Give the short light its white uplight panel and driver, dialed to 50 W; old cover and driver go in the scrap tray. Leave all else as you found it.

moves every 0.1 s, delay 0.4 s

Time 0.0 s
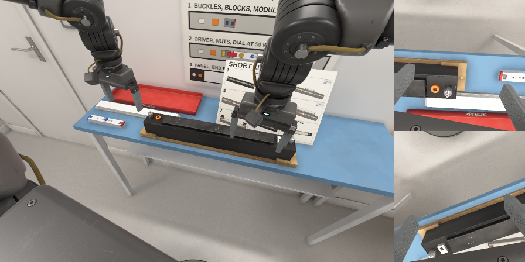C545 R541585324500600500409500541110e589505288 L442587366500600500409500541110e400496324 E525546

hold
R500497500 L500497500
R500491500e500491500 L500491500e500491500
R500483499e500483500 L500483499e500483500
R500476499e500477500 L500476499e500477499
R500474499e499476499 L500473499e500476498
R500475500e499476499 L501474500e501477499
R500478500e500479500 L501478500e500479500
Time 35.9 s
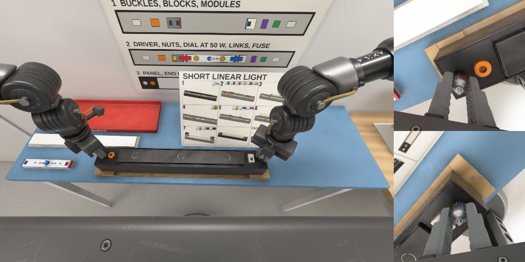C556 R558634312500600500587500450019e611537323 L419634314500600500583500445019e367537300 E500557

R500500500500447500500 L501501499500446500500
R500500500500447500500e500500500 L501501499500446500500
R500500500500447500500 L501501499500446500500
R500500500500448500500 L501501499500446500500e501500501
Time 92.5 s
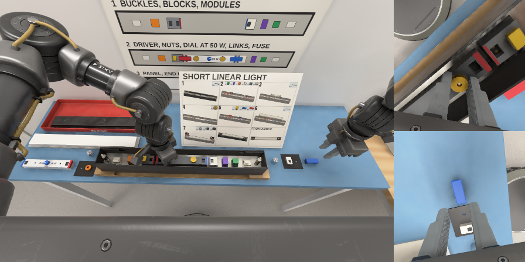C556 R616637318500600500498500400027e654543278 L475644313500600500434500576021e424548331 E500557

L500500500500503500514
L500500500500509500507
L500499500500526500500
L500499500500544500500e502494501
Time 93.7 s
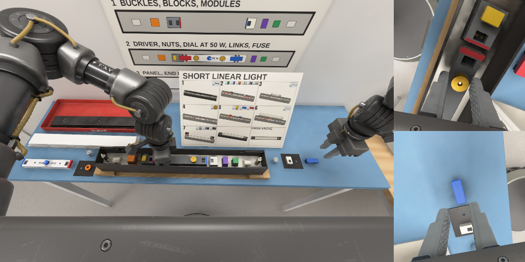C556 R616636318500600500498500400027e654543278 L475643313500600500494500600028e425546332 E500557

L500500500500556500500
L500499500500556500500
L500499500500555500500e503495500
L500500499500555500500
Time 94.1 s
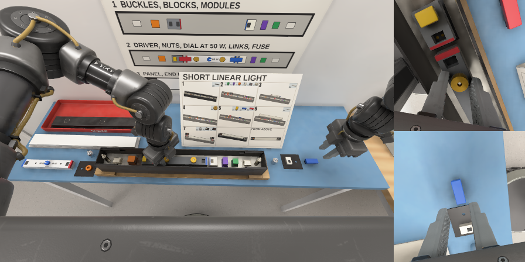C556 R616638318500600500498500400027e654543279 L475644313500600500568500573028e425546332 E500557

L500500500500556500500
L500500500500556500500e501495501
Re501498500 L499500500500556500500
L500500500500556499500
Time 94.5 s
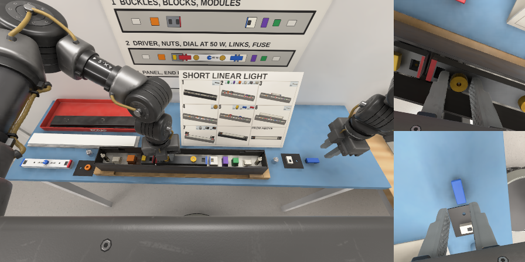C556 R616636318500600500498500400027e654543278 L475643313500600500600500501028e427542332 E500557

L499501500500556500500
L500499500500555500500e503493500
L500500500500556500500
L500499500500555500500
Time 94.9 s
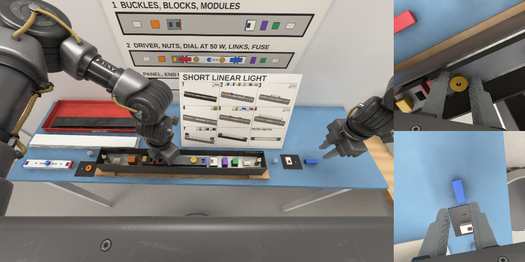C556 R616638318500600500499500400027e654544279 L475645313500600500570500428028e428542332 E500557

L500499500500555500500
L500500500500556500500e502495500
L500500500499556500500
L500500499499552500484
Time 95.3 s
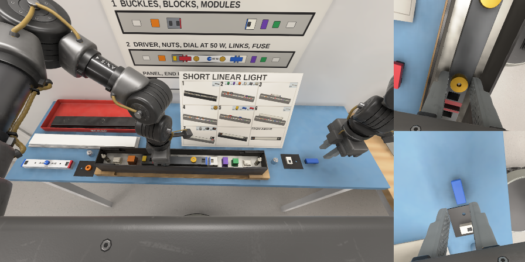C556 R616637318500600500498500400027e654544278 L475644313500600500496500400028e429540332 E500557

L500500499500530500500
L499500500500504500500
L499500500500476500500e500498500
L500500500500456500500
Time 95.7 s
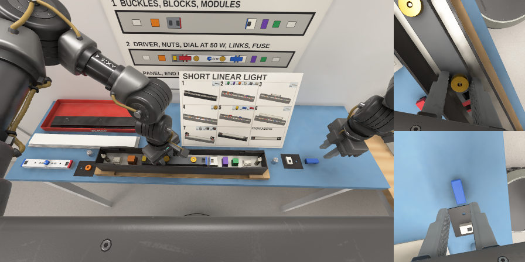C556 R616637318500600500498500400027e654543278 L475644313500600500425500434028e430538332 E500557

L500500500500445500500
L500500500500443500500
L499500500500444500500
L499500500500445500500e498502500
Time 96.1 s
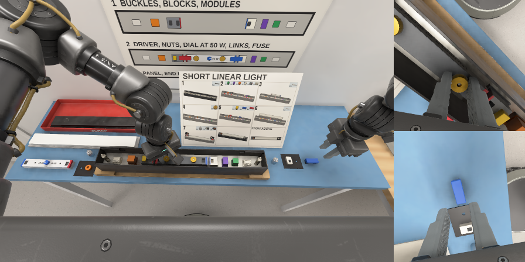C556 R616637318500600500498500400027e654544278 L475644313500600500417500444020e430538332 E500557

L499500500500445500500
L499500500500444500500
L499500500500444500500
L499500499500444500500e498503500
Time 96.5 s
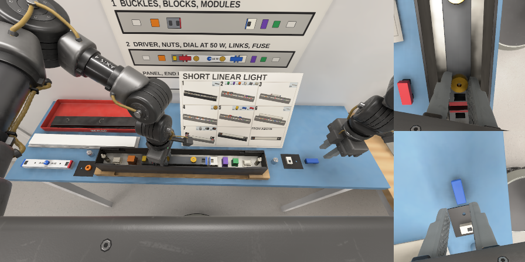C557 R616637318500600500498500400027e654544278 L475644313500600500483500401020e428540332 E500557

L499500499500444500500
L500500499500444500500
L500500499500444500500
L500500499499445500500e499502500
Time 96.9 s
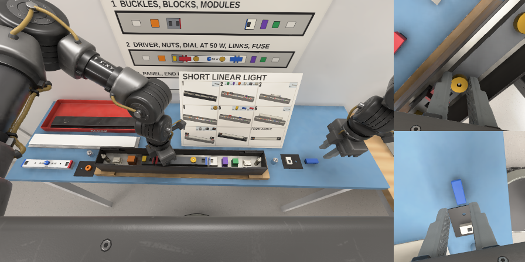C557 R616637318500600500498500400027e654544278 L475644313500600500559500419020e427542332 E500557

L500500499499444500500
L500500499500444500500
L500500499500444500500
Re499500500 L500500499500444500500e500503500
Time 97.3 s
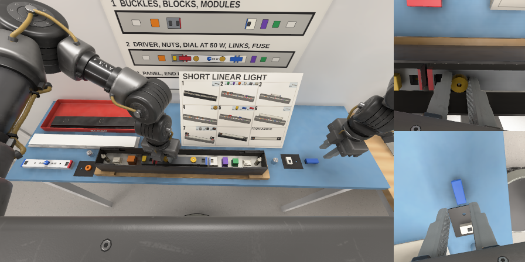C557 R616637318500600500498500400027e654544278 L475644313500600500599500487020e426543332 E500557

L501500499500444500500
L501500499500444500500
L501500499500445500500
Re500499500 L501501499500445500500e498503500
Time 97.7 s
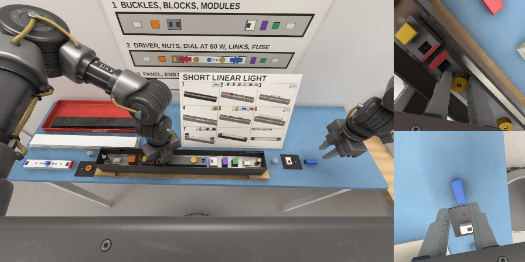C557 R616638318500600500498500400027e654544278 L475645313500600500578500563020e425546331 E500557

L501501500500444499500
L501501500500444499500
L501501500500444500500
Re499500500 L501501500500447500500e499502500
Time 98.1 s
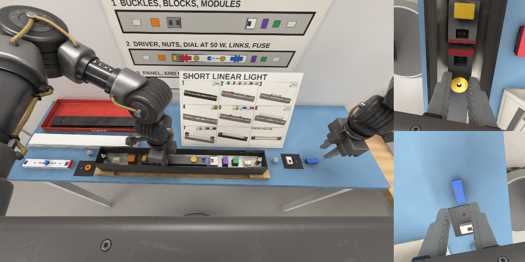C557 R616636318500600500498500400027e654543278 L475643313500600500509500600020e425546331 E500557

L501501500500466499500
hold
hold
hold
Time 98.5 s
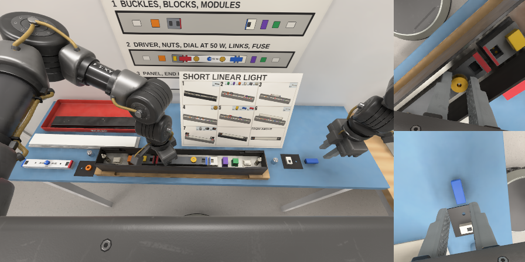C556 R616637318500600500498500400027e654543279 L475644313500600500434500575020e424548332 E500557

L500500500500500500500
hold
hold
hold
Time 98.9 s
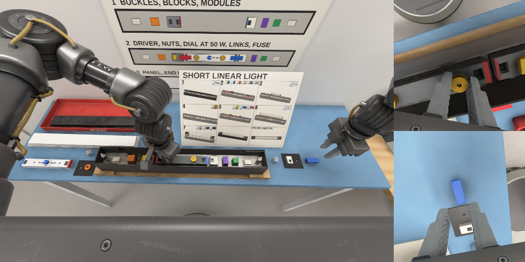C556 R616636318500600500498500400027e654542279 L475643313500600500414500552020e424547331 E500557

L500500500500503500514
L501500501500509500508
L501500501500526500500
L500500500500543500500
L499500500500552500500
Re500501500 L499500500500554500500e501495500
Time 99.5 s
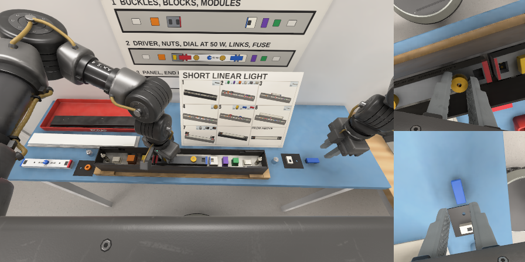C556 R616636318500600500498500400027e654542279 L475643313500600500416500554023e424547331 E500557

L500500500500553500500
L500500499500553500500
L500500500500553500500e503497500
L500500500500554500500
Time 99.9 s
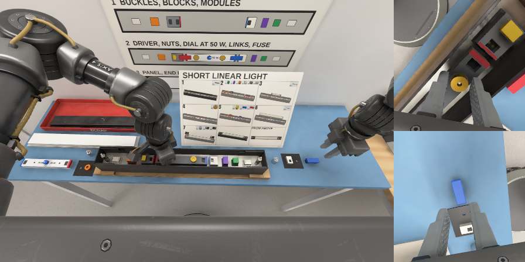C556 R616636318500600500498500400027e654542279 L475643313500600500463500593028e424547331 E500557

L500500500500553500500
L500500500500553500500e503496500
L500500500500553500500
L500499499500554500500
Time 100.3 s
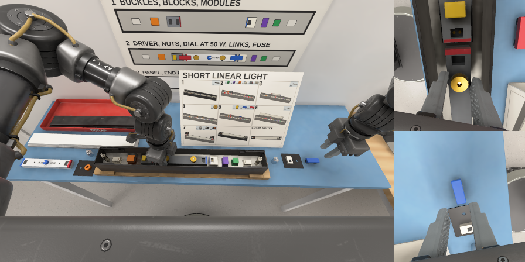C556 R616636318500600500498500400027e654542278 L475643313500600500538500592028e425545332 E500557

L500499499500553500500e503496500
L499500500500553500500
L500500500500553500500
L500500500500554500500e503495500
